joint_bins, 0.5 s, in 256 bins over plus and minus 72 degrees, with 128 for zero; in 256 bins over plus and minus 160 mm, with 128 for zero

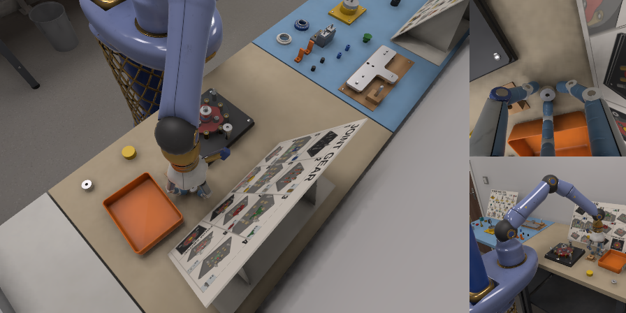R joints 12 54 -32 89 36 48 -5, 495 -288 867, 0 1 -100, 60 -80 -1, 33, tips 0 -24 146, 21 12 146, -21 13 146. Torso joints 584. Base. Camera 736 -418 1517, -30 36 -88, 73 68 3

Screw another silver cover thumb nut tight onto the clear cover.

128 128 128 128 128 128 128 14 128 131 127 126 127 127 130 127 127 128 128 128 128
